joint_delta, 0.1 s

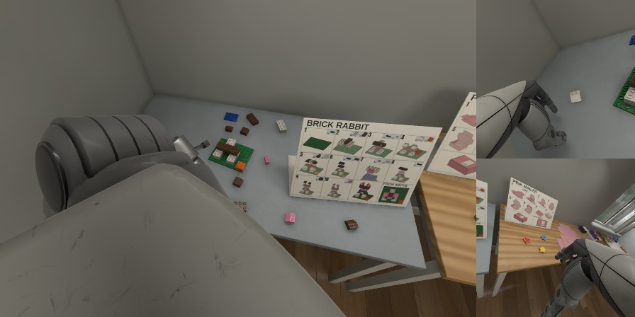R joints 23 46 -4 125 40 -100 34, 588 -382 355, 0 0 -100, 100 -2 0, 104, tips 9 -10 133, 25 112 135, 7 113 135, -11 113 131. L joints -36 13 13 126 -16 -90 84, 172 555 77, 0 0 -100, 14 -99 0, 26, tips 14 -21 134, 16 -80 136, 7 -47 80, -11 -43 72. Torso joints 828. Base. Head 55 55. Camera 94 58 766, 33 47 -82, 82 -57 0

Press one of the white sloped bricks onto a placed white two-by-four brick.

R498499499499498502499500 L501489536482508467543499t500500500i500500500m500500500r500500500 T502 B500500500
